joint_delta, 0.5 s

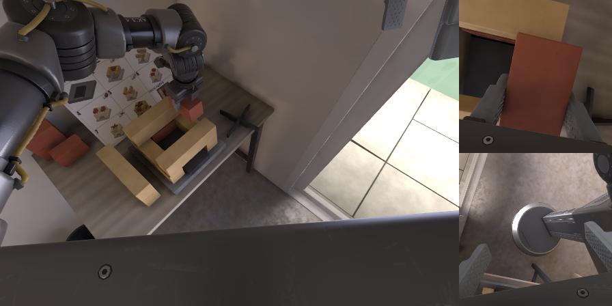R joints 164 8 -138 113 -72 81 -104, 321 -214 1363, -41 -21 -89, -90 25 35, 110. L joints 90 1 -115 64 -73 -5 19, 630 111 933, 20 19 -96, 69 -72 0, 57. Torso joints 821. Base. Camera 116 -5 1498, 47 -4 -88, -8 -100 0

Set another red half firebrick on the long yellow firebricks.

R501502502502500499503500 L476495491483517487494490 B500500500
